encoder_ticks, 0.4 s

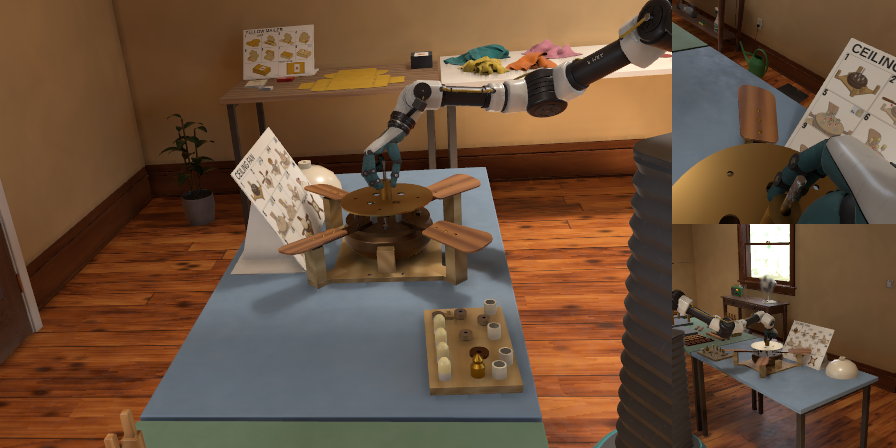R joints 21 55 71 75 -62 -4, 503 -550 949, 9 36 -93, 99 -16 3, 18, tips 16 30 124, 25 61 125, 6 66 125, -10 43 56, -22 42 51. Torso joints 400. Base. Camera 1173 944 1524, -31 -87 -38, -92 37 -9
2286,2673,2852,2904,1345,1998,18,16,30,124,25,61,125,6,66,125,-10,43,56,-22,42,51,400,0,0,2048

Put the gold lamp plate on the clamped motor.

2354,2657,2777,2938,1276,1851,4,20,66,107,21,46,119,5,46,116,-10,43,56,-21,42,51,400,0,0,2048
